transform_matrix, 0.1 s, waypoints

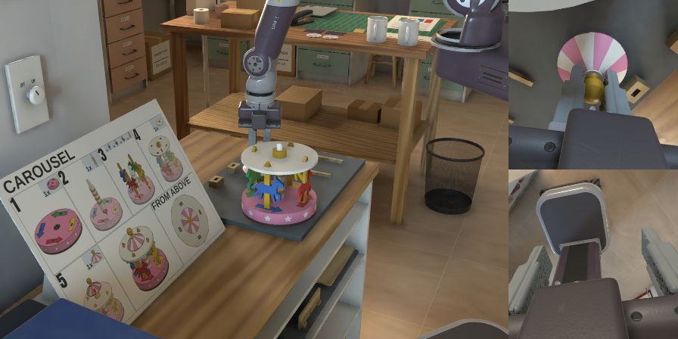R 311 -160 988, 0 0 -100, 0 -100 0, 94. L 370 478 834, 1 1 -100, 53 85 1, 21. Base. Camera -825 1118 1422, 80 -42 -42, -47 -88 -1
right matrix: 1.000 0.000 -0.002 0.311 0.000 -1.000 -0.002 -0.160 -0.002 0.002 -1.000 0.988; gripper: 0.094
left matrix: -0.848 0.530 0.006 0.370 0.530 0.848 0.012 0.478 0.001 0.013 -1.000 0.834; gripper: 0.021
base: 0.000 0.000 0.000

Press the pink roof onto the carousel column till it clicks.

right matrix: 1.000 0.000 -0.001 0.311 0.000 -1.000 0.000 -0.160 -0.001 0.000 -1.000 0.988
left matrix: -0.849 0.529 0.001 0.370 0.529 0.849 0.000 0.478 -0.001 0.000 -1.000 0.891; gripper: 0.000
base: 0.000 0.000 -0.001
